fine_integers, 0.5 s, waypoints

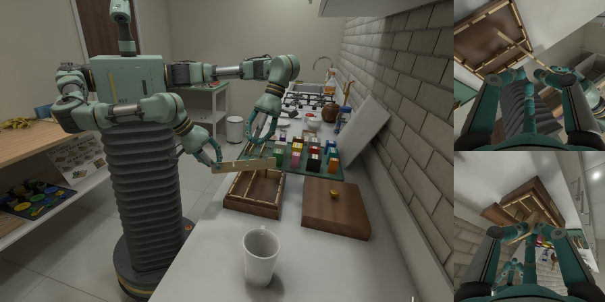R 517 264 165, 8 58 -81, -99 16 1, 0, tips 0 -10 146, 6 4 145, -4 4 145. L 508 397 235, 16 -41 -90, 85 -41 34, 17, tips 0 17 146, 13 -8 146, -14 -8 146. Base. Camera 1149 115 533, -86 25 -44, 27 96 1
51706,26443,16520,-16919,19932,5660,0,0,-1020,14571,560,422,14514,-401,430,14544,50775,39694,23497,23170,13697,-948,1664,0,1701,14614,1349,-777,14574,-1414,-828,14582,0,0,0

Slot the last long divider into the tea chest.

51663,26185,16626,-17184,20240,5313,3839,0,1885,12467,-2757,-1575,11277,2702,-1573,11242,53428,37948,21094,23860,20338,-153,1980,0,1828,14665,1514,-888,14654,-1596,-918,14655,-2,1,-2
